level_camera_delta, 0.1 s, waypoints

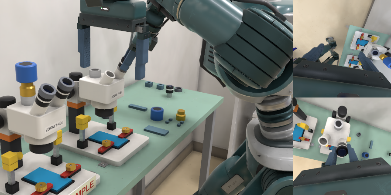R -49 290 1065, -44 86 24, 4 -25 97, 31. L -56 189 668, -1 100 1, -87 -1 48, 110. Base. Camera 541, 2 35 94, 100 -4 0

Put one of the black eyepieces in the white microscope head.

R497505501500501500469 L500500500500501500500 B500500500
